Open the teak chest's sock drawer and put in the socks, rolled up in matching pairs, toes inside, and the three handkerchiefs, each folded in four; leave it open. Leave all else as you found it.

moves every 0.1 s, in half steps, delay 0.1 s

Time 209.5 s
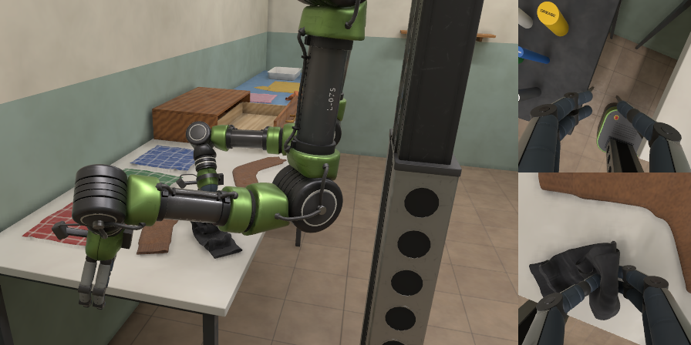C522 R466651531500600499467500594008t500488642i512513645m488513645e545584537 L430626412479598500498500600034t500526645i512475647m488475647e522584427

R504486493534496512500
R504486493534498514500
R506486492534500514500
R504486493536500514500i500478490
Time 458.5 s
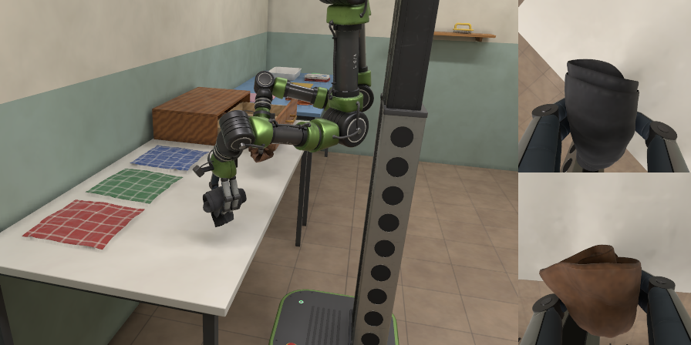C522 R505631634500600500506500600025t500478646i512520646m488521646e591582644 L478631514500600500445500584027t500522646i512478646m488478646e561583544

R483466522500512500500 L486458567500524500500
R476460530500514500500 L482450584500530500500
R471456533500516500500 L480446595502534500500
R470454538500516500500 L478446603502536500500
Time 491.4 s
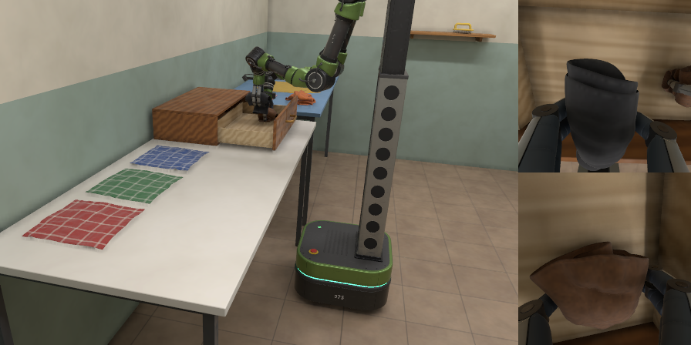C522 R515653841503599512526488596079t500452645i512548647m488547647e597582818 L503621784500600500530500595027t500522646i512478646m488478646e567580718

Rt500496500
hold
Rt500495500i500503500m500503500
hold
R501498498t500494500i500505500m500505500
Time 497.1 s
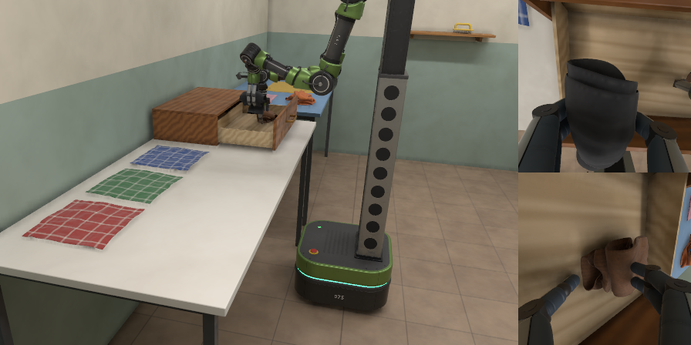C522 R510648825514582556520442579072t500456646i512544646m488544647e592581809 L496615757500600499527501596027t500522646i512478646m488478646e570582710

Rt500497500
R502500501t500498500
R504500507
R505500511t500498500
R506502515i500499500m500499500
R506502515
R506502517
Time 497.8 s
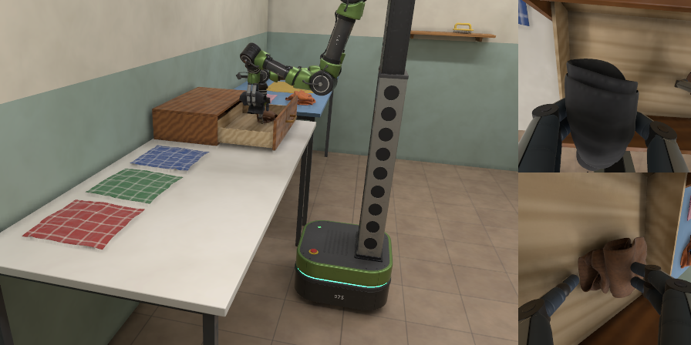C522 R510648826513582556520442579073t500455645i512544646m488544647e592581809 L496615757500600499527501596027t500522646i512478646m488478646e570582710

R506502517t500501500
R506502517
R506502517
R506502515i500499500m500499500
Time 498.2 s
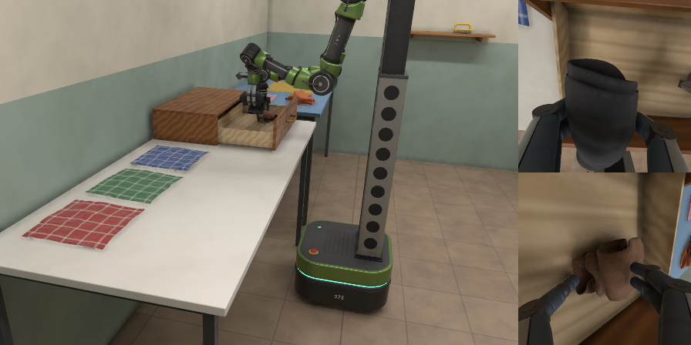C522 R511648829513582556520443579071t500456645i512544646m488544647e593581810 L496615757500600499527501596027t500522646i512478646m488478646e570582710

R506500515
R506500515
R506500515t500501500
R506500515i500499500m500499500
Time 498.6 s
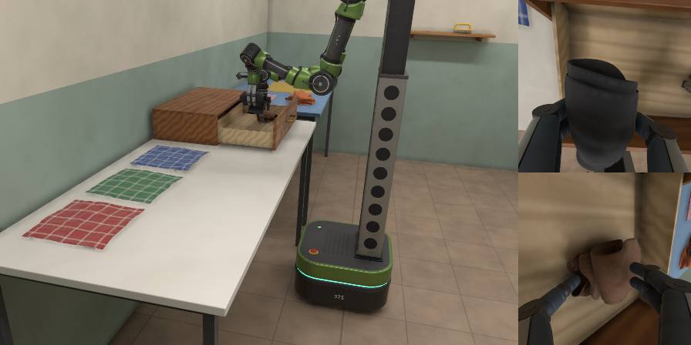C522 R511648831514582556520443579070t500456645i512543646m488543647e593581810 L496615757500600499527501596027t500522646i512478646m488478646e570582710

R506502515
R506500515
R506500515i500499500m500499500
R506500515
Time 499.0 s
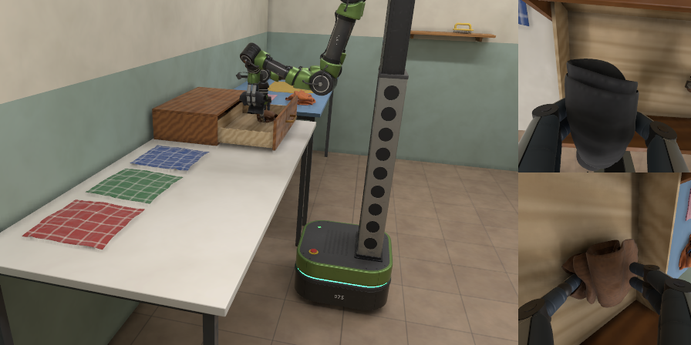C522 R512648833514582556520442579068t500457645i512543646m488543647e594581811 L496615757500600499527501596027t500522646i512478646m488478646e570582710

R506500515i500499500m500499500
R504500516
R506500515
R506500515t500500501i500499500m500499500
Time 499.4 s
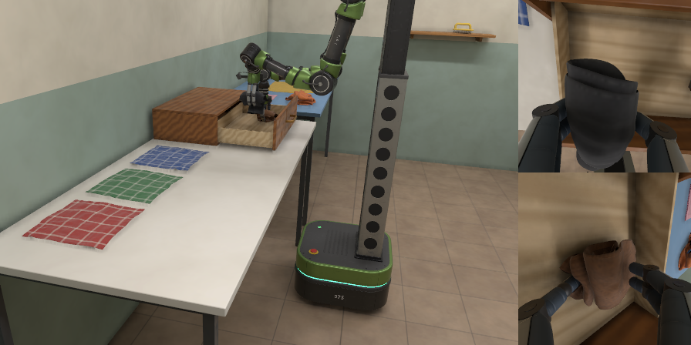C522 R513648836514582556520442579068t500457645i512542646m488542647e594581811 L496615757500600499527501596027t500522646i512478646m488478646e570582710

R506500515
R506500515
R506502515t500501500i500499500
R506502515m500499500
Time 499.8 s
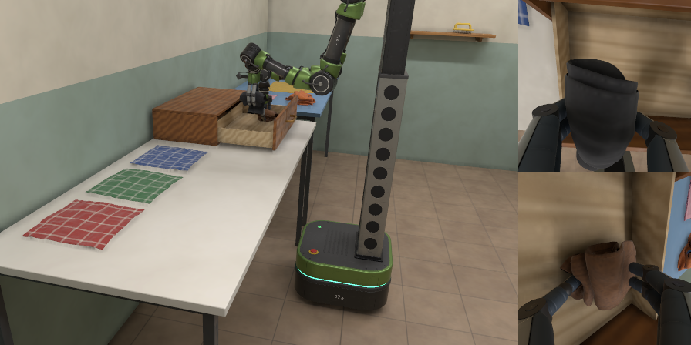C522 R513648838514582556520442579066t500458646i512541646m488542647e594581812 L496615757500600499527501596027t500522646i512478646m488478646e570582710

R506502515
R506500515
R505500513
Rt500499500
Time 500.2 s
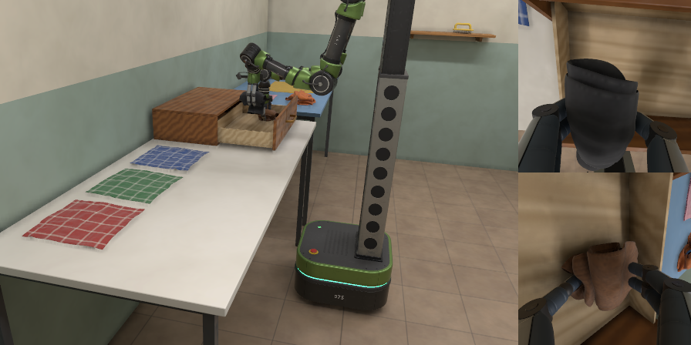C522 R514648841514582556520442579065t500459646i512541646m488541647e595582812 L496615757500600499527501596027t500522646i512478646m488478646e570582710

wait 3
Rt500499500
hold
Ri500499500m500499500
R503500503
R504500507
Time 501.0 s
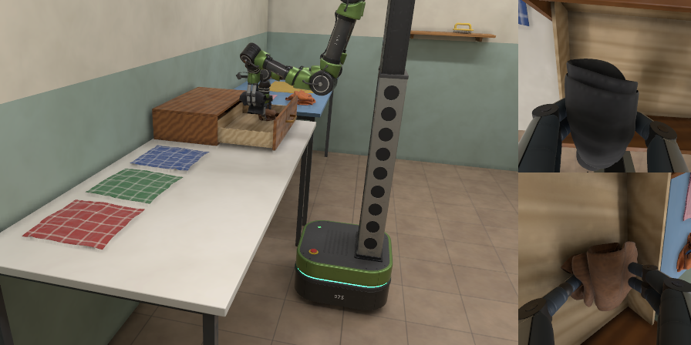C522 R514648842514582556520442579065t500459645i512541646m488541647e595582812 L496615757500600499527501596027t500522646i512478646m488478646e570582710

R505500511t500501500i500499500m500499500
R506500515
R506500515t500502500i500499500m500499500
R506500515t500501500i500499500
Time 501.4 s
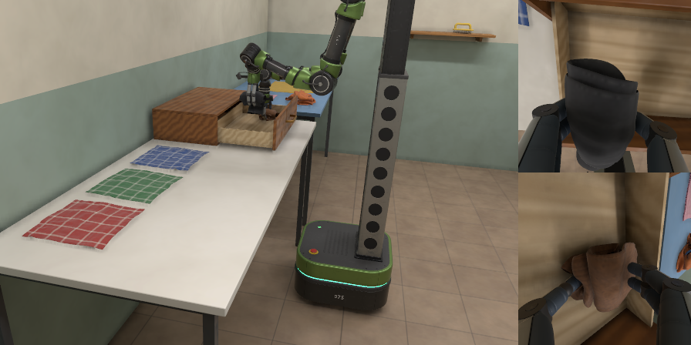C522 R515649844514582556520442579063t500460645i512540647m488540647e595582813 L496615757500600499527501596027t500522646i512478646m488478646e570582710

R506500515t500501500
R506498515i500499500m500499500
R505498513i500499500
hold
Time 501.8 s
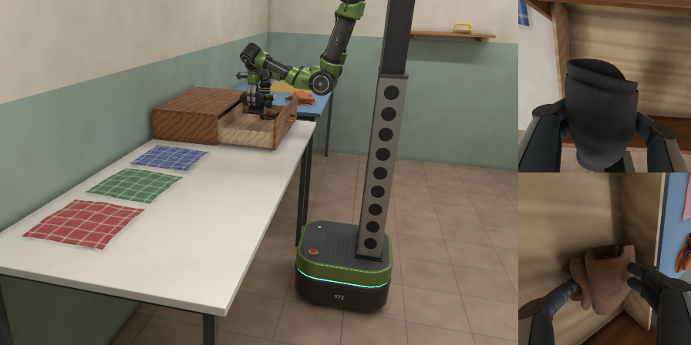C522 R515649846514582556520442579062t500460645i512539647m488539647e595582813 L496615757500600499527501596027t500522646i512478646m488478646e570582710

hold
hold
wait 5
R499498494
R498496484t500499500i500501500m500501500
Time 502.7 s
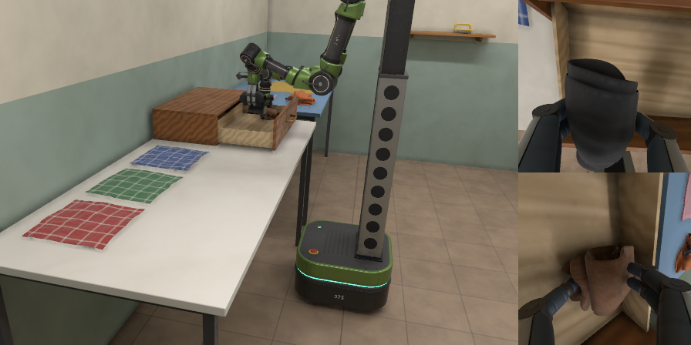C522 R515649847514582556520442579062t500460645i512539647m488539647e596582813 L496615757500600499527501596027t500522646i512478646m488478646e570582710

R495494470
R492490461498500500500t500497500i500502500m500502500
R490486453496500501500i500502500
R490482451492500502500
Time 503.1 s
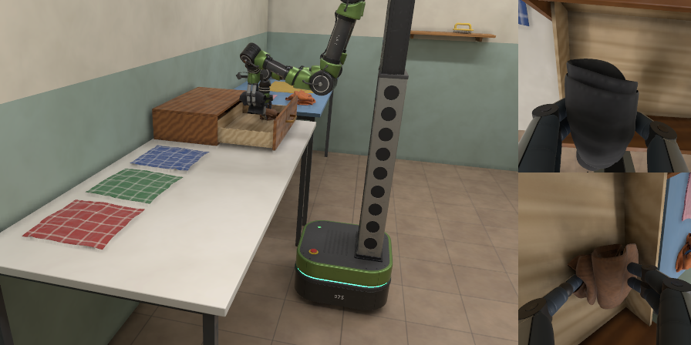C522 R514648842514582556520442579064t500459645i512540647m488540647e595582813 L496615757500600499527501596027t500522646i512478646m488478646e570582710

R492480461486500503500
R496478476481500505500
R500476490477500506500
R501474498475500506500
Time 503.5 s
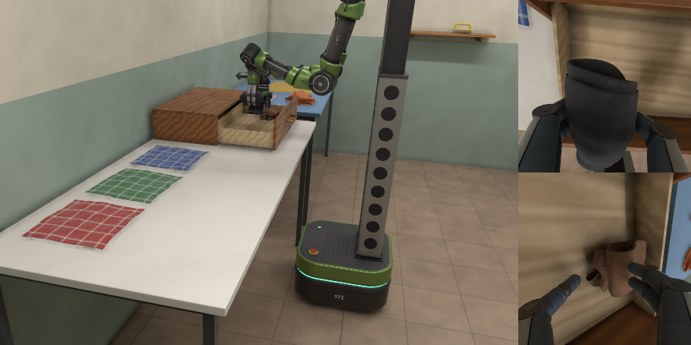C522 R513645836512586549521449584066t500458645i512541647m488541647e595582812 L496615757500600499527501596027t500522646i512478646m488478646e570582710

R502472500475500506500
R502470500475500506500
R502470501477500506500
R503470503477502506500t500501500i500499500m500499500
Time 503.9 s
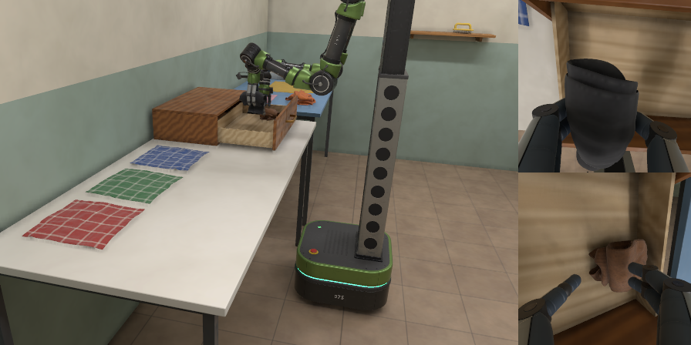C522 R513640836509593536522463590066t500458645i512541647m488541647e596582813 L496615757500600499527501596027t500522646i512478646m488478646e570582710

R503470505477504506500
R506470509477506506500m500500499
R509468510477508506500t500504500i500497500m500497500
R512468514479508507500t500502500i500498500m500498500
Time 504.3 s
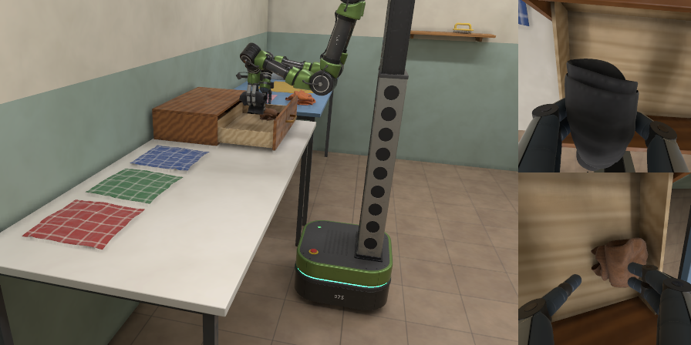C522 R513635836506597523525476594065t500458645i512540647m488540646e597582815 L496615757500600499527501596027t500522646i512478646m488478646e570582710

R512468516481508507500t500504500i500497500m500497500
R514470515483508506500t500501500i500499500m500499500
R512476514484506504500
R511482510488504503500
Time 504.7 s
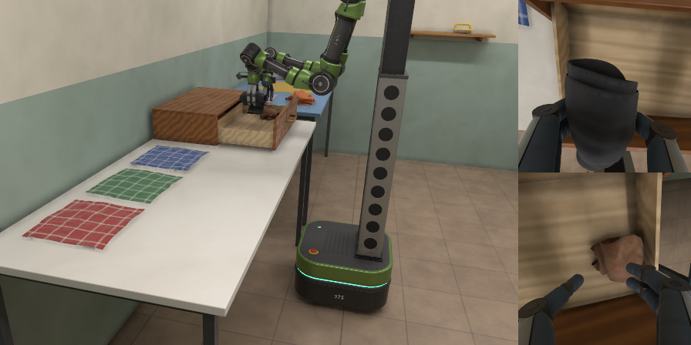C522 R515630839503599512530488595059t500461645i512538647m488538647e598582816 L496615757500600499527501596027t500522646i512478646m488478646e570582710

R506490507492502502500
hold
hold
R502498500
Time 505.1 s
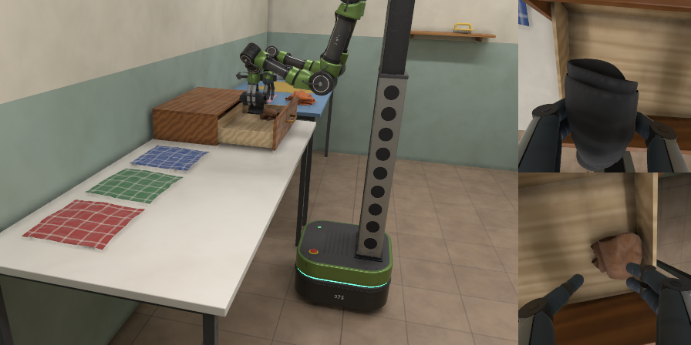C522 R516629840502600507532493595060t500461645i512538647m488538647e598582817 L496615757500600499527501596027t500522646i512478646m488478646e570582710

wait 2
R505492503500502500500i500499500 L505500511
R506484509499502502500t500501500 L507504527
R510474516499504504500t500504500i500497500m500497500 L513510550
R514466523498506507500t500502500 L517516568502502500500
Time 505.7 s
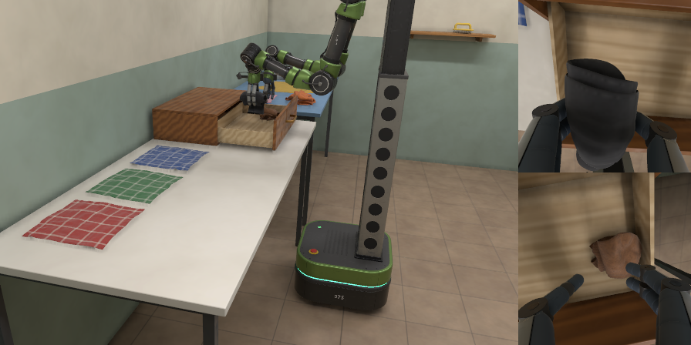C522 R516628840502600507532493594059t500462645i512538647m488538647e599582817 L497615760500600499527501596027t500522646i512478646m488478646e570582710

R518462531498508509500t500503500 L521522583
R521458536496508509500i500497500m500497500 L523528593
R522458540497508511500t500503500 L522534598500504502500
R523460542497508511500i500497500m500497500 L522538598
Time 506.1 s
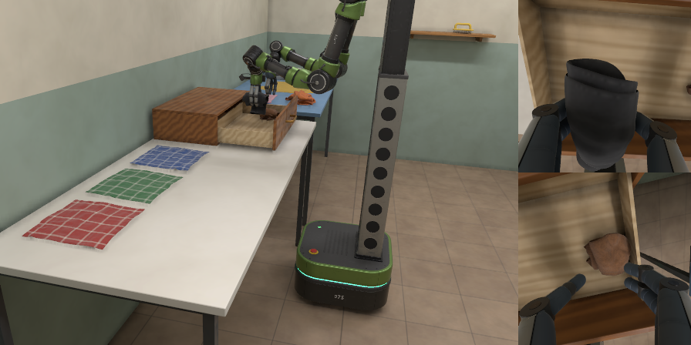C522 R519621846497600505537496593053t500465645i512535647m488535647e600582818 L500620774500600500527500596027t500522646i512478646m488478646e569581714

R526464545499508511500t500503500 L521542594
R528466547500508510500t500505499i500496499m500496499 L521546592502502500500
R529470549504508509500t500501500i500499500m500499500 L522554587502504500500
R530474546504508509500t500504500i500496500m500497500 L521558585
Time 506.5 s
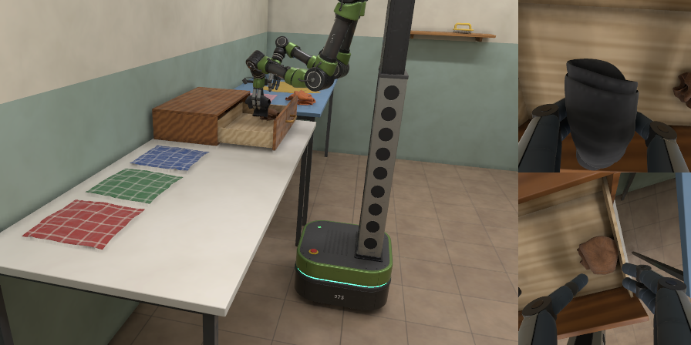C522 R522615853491599504541500591046t500469645i512532646m488532646e602583819 L503627790500600499529501596027t500522646i512478646m488478646e567580719

R530478544504508507500t500501500m500497500 L519560576
R527484541504508507500t500503500i500498500m500498500 L514558566
R523488534503506505500t500501500i500498500m500498500 L513550550
R518492524503504505500t500503500i500498500 L509538537502502501500
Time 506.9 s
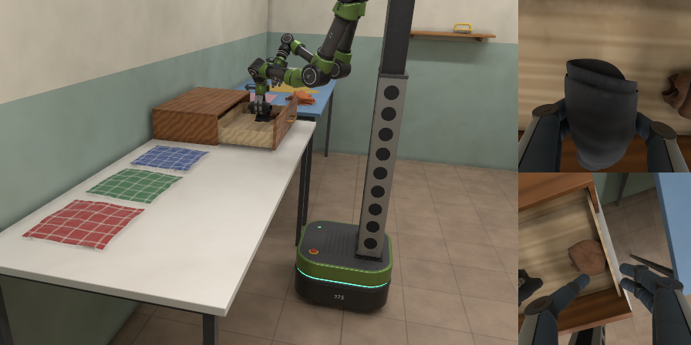C522 R527612861486599507545500589041t500471645i512529646m488529646e604583819 L506637803500600499531501595027t500522646i512478646m488478646e564577726

R512494514t500500501i500499500 L507522521
Rt500499500
L502502500500500500500
hold
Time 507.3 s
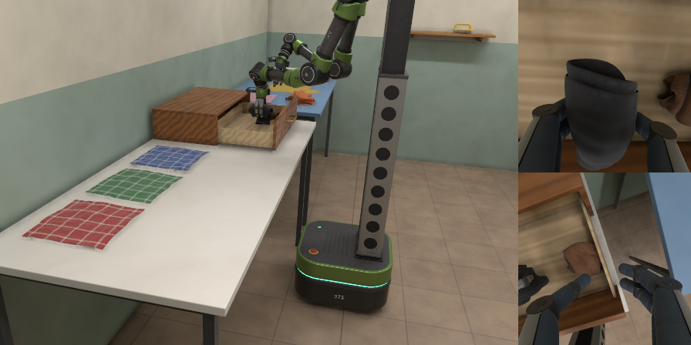C522 R528611864485598508546500589040t500471645i512528646m488528646e606583819 L507641807500600500531500595027t500522646i512478646m488478646e562576729

hold
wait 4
L502502501
L503506505
L505510513
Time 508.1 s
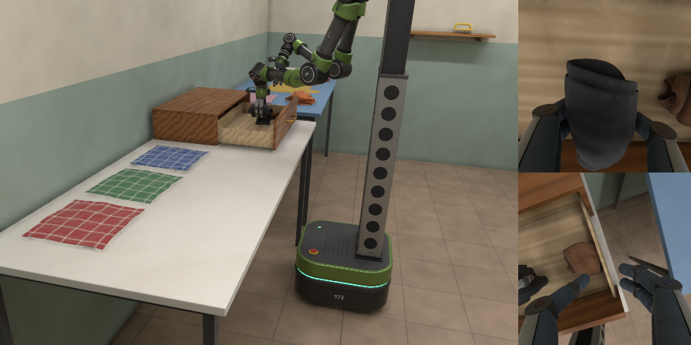C522 R528611864485598508546500589041t500471645i512528646m488528646e605583819 L507642807500600500531500595027t500522646i512478646m488478646e562576729

L506514517
L508518523
L508522525
L509522529
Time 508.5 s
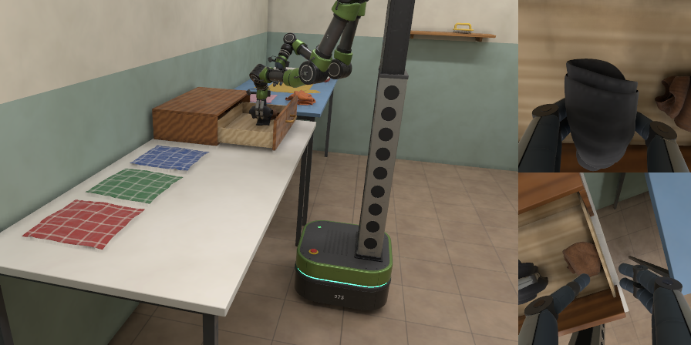C522 R528611864485598508546500589041t500471645i512528646m488528646e605583819 L507645810500600500531500595027t500522646i512478646m488478646e561575731

L509522527
L509522529
L511522526
L511520526
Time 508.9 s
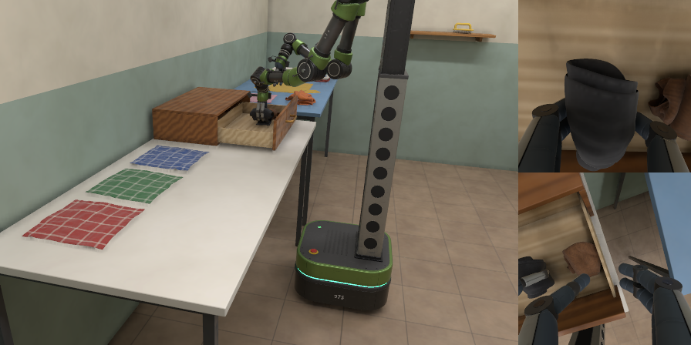C522 R528611864485598508546500589041t500471645i512528646m488528646e605583819 L509649815500600499531501595027t500522646i512478646m488478646e560573735

L508516523
L509514518
L506510515
hold
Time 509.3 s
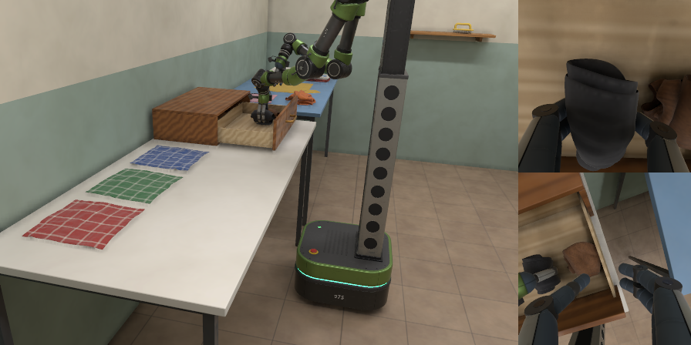C522 R528611864485598508546500589041t500471645i512528646m488528646e605583819 L510652820500600499531501595027t500522646i512478646m488478646e558571739

hold
hold
L501498498
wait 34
L503500503t500500499m500500501
L504502507t500502500i500499501m500498501
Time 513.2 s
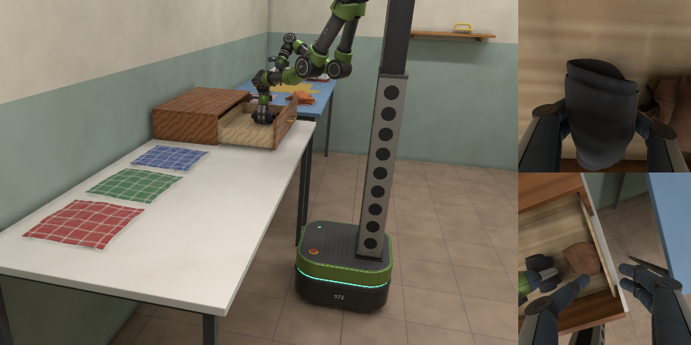C522 R528611864485598508546500589041t500471645i512528646m488528646e605583819 L510652820500600500531500595027t500522646i512478646m488478646e558570740

Lt500507500i500495500m500494500
Lt500507500i500494500
Lt500507500m500495500
Lt500503500
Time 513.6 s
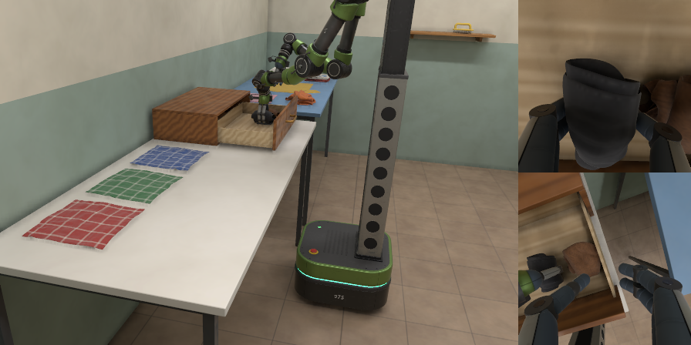C522 R528611864485598508546500589041t500471645i512528646m488528646e605583819 L511653822500600500531500595038t500528645i512473646m488473646e557569741

hold
Lt500502500i500497500m500497500
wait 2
L501498496
Lt500503500i500497500m500497500
hold
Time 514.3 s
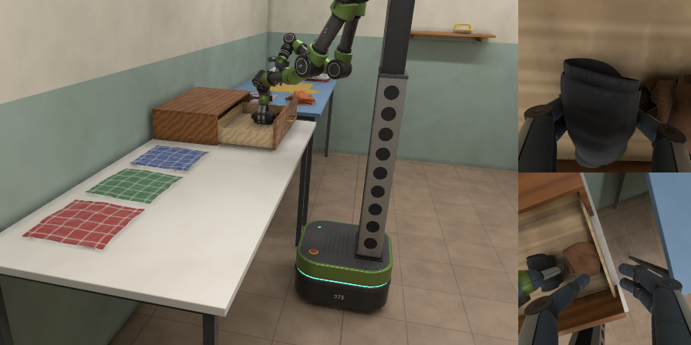C522 R528611864485598508546500589041t500471645i512528646m488528646e605583819 L511653822500600500531500595046t500532645i512469646m488469647e557569741

hold
hold
Lt500503500i500497500m500497500
hold
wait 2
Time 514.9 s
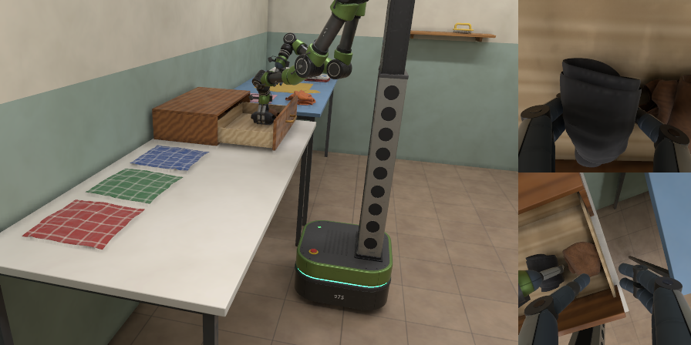C522 R528611864485598508546500589041t500471645i512528646m488528646e605583819 L510653821500600500531500595054t500536645i512465646m488465647e557569741

Lt500503500i500497500m500497500
L501498496
hold
hold
Lt500503500i500497500m500497500
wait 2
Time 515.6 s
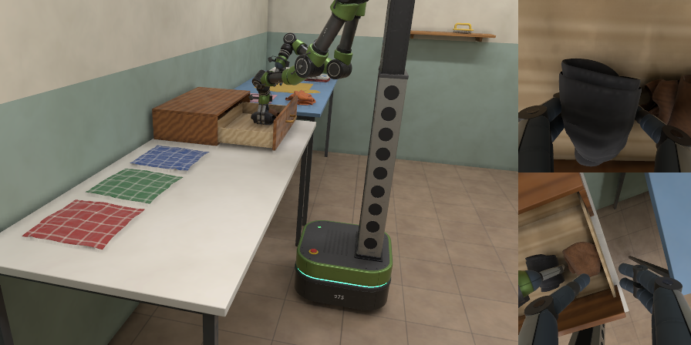C522 R528611864485598508546500589041t500471645i512528646m488528646e605583819 L510653821500600500531500595062t500540645i512461646m488461647e558570741

hold
Lt500503500i500497500m500497500
Lm500497500
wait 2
L501498496t500503500i500497500m500497500
Lm500497500
Lt500504500i500496500m500496500
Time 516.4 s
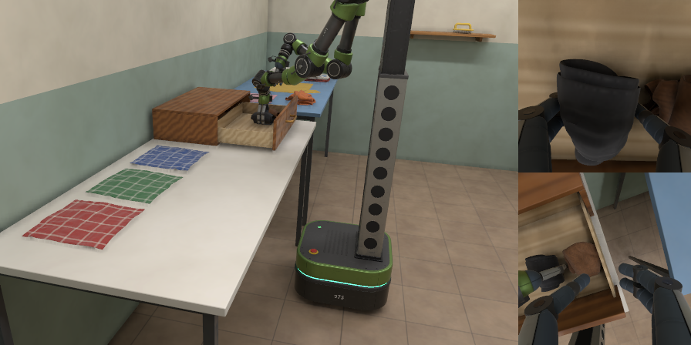C522 R528611864485598508546500589041t500471645i512528646m488528646e605583819 L510653821500600500531500595072t500545645i512456646m488457647e558570741

L501498496t500503500i500496500m500496500
L500498494t500503500i500496500m500496500
Lt500504500i500496500m500495500
L500496494t500504500i500496500
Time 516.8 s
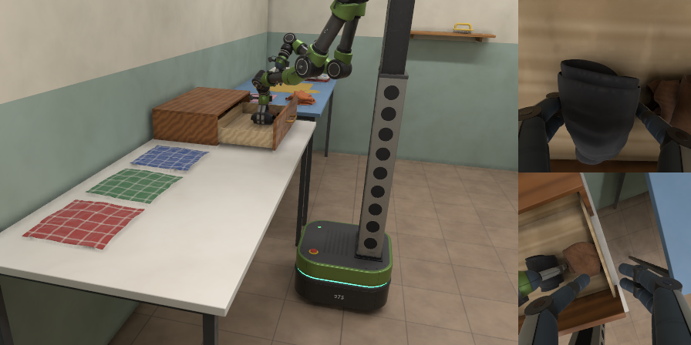C522 R528611864485598508546500589041t500471645i512528646m488528646e605583819 L510653821500600500531500595080t500549645i512452646m488452647e558570740

Lt500505500i500495500m500495500
hold
L501498496t500505500i500495500m500495500
L500498494
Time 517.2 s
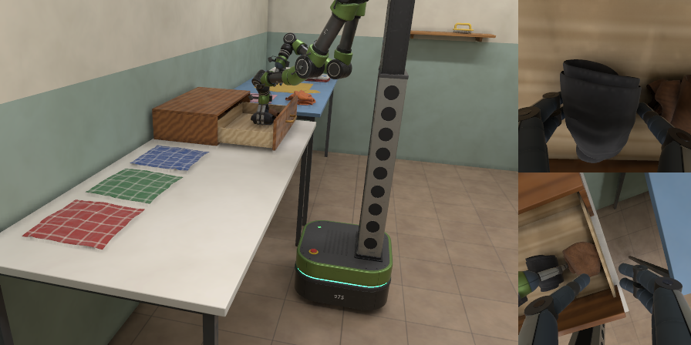C522 R528611864485598508546500589041t500471645i512528646m488528646e605583819 L510653820500600500531500595089t500553646i512448646m488448647e558570740

Lt500505500i500495500m500495500
L500496494t500504500i500496500
L500488494t500504500i500496500m500496500
L502478493t500504500i500496500m500496500
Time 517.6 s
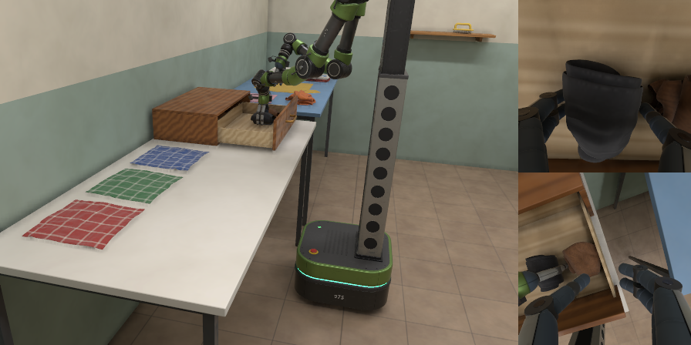C522 R528611864485598508546500589041t500471645i512528646m488528646e605583819 L510652820500600500531500595099t500559646i512443647m488443647e558570740

L501470496
L501466496
L501460496
L502456493
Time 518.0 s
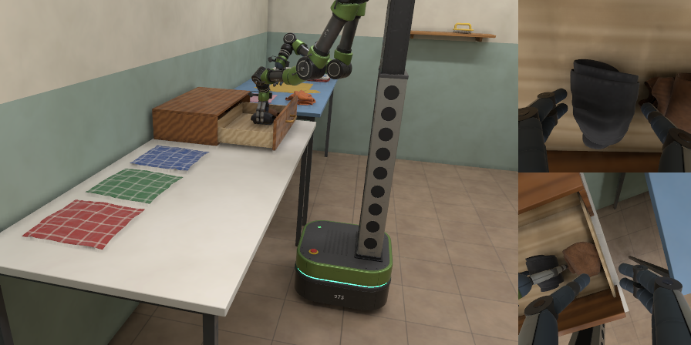C522 R528611864485598508546500589041t500471645i512528646m488528646e605583819 L510648819500600500531500595105t500562646i512440647m488440647e559571738

L502454493
L502452491
L502452493
L502452491
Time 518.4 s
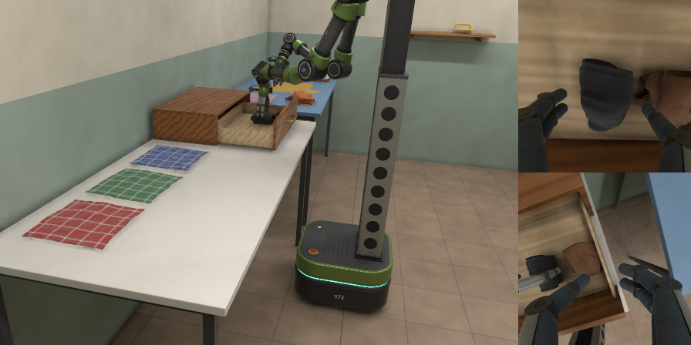C522 R528611864485598508546500589041t500471645i512528646m488528646e605583819 L510640818500600500531500595105t500562646i512440647m488440647e561573736

L502452491
L500454494
L501466496
hold
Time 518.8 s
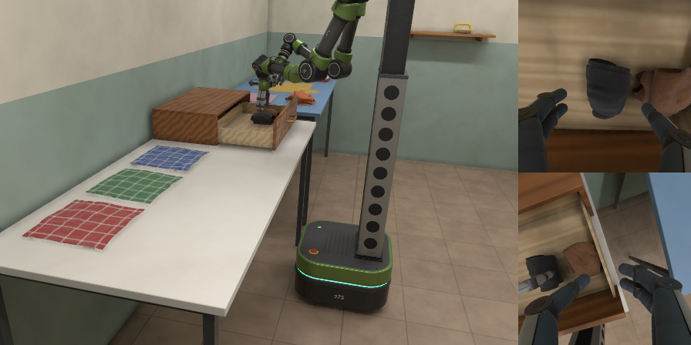C522 R528611864485598508546500589041t500471645i512528646m488528646e605583819 L510633817500600500531500595105t500562646i512440647m488440647e561574735

hold
hold
R496492484 L502482491m500499500
R491484471500498500500t500504500i500497500m500497500 L500462484500500502500t500496500i500503500m500502500
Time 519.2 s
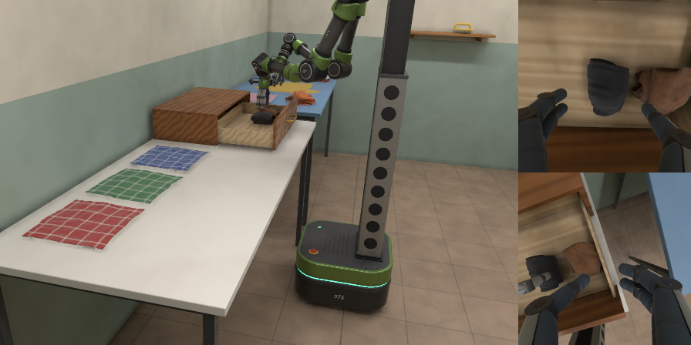C522 R528611864485598508546500589041t500471645i512528646m488528646e605583819 L510631817500600500531500595105t500562646i512440647m488440647e561574735

R481472449500494500500t500501500i500499500m500499500 L497436472501500504500t500497500
R475464432500492500500t500503500i500498500m500498500 L495416462503498503500t500492500i500509500m500508500
R467458416500492500500t500499500i500501500m500501500 L491400449503498505500t500495500i500505500m500510500
R462458406500490500500i500501500 L487394433501496506500t500492500i500508500m500511500
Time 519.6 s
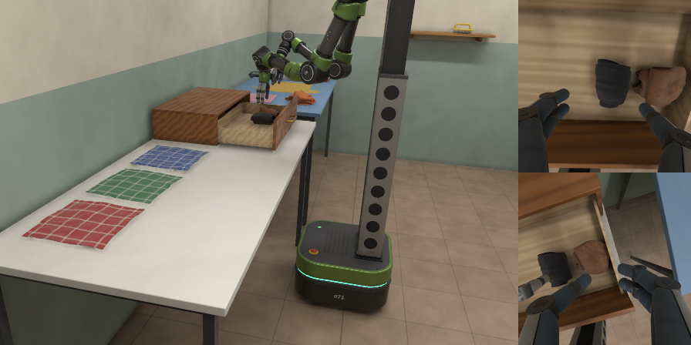C522 R525607856485598508544500590037t500473645i512526646m488527646e605583818 L509621813498600501531500595096t500557646i512445647m488444647e563575732

R460460399500490500500t500503500i500497500m500498500 L482408412502496508500t500490500m500510500
R460468397500490500500t500502500i500498500 L477430392502496508500t500492500i500509500
R459476393500490500500m500498500 L472452379501496506500i500510500
R458486391500490498500 L468466372500496506500t500495500m500504500
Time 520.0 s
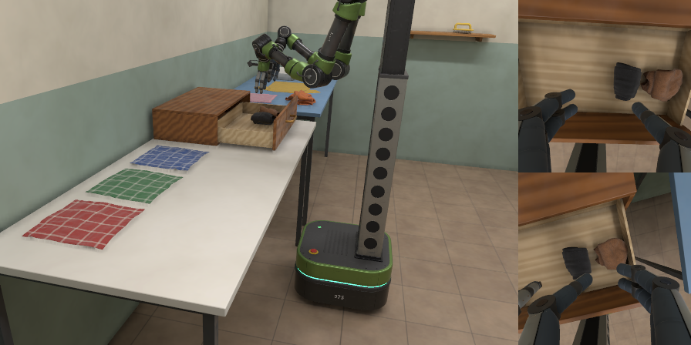C522 R518601840485599507539499592034t500474645i512525646m488526646e603583816 L506606799493600502529500596077t500547646i512452647m488454647e565578726

R458492389498492499500 L465474368500496506500t500495500m500505500
R458494389498492499500 L463478369t500492500i500505500m500508500
R458496389498494499500t500503500i500497500m500498500 L461480369500498506500t500495500i500505500m500505500
R458496391498494499500t500499500i500501500m500501500 L461484369500498506500t500492500i500505500m500508500
